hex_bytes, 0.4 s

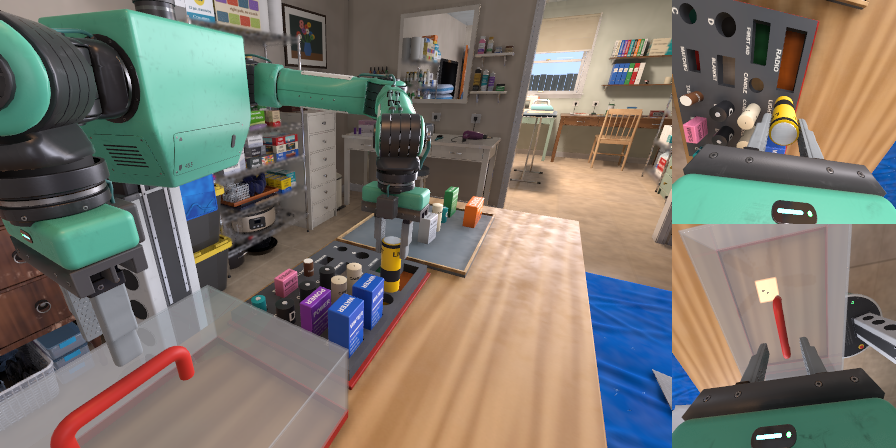R -203 199 225, 0 100 0, -85 0 53, 46. L 103 283 548, 0 100 0, 85 0 -53, 38. Camera 608, 0 39 92, 100 1 0

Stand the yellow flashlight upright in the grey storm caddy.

80080080080080080094E72B7DA86880580382BB2F
